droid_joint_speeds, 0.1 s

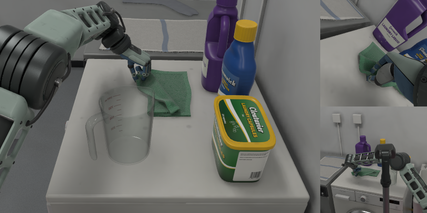R joints -56 43 27 67 -59 71 92, 618 650 867, 2 0 -100, 100 4 2, 2, tips 12 28 105, 13 49 106, 5 37 62, -8 34 56, -18 33 50. Camera 638 -274 1420, 4 81 -58, 100 -2 3

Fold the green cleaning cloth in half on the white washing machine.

[0.08, -0.12, 0.05, 0.00, -0.09, -0.21, -0.36, 1.00, -0.003, 0.011, 0.000, 0.001, -0.024, -0.001, 0.000, 0.000, 0.000, 0.000, 0.000, 0.000, 0.000, 0.000, 0.000]
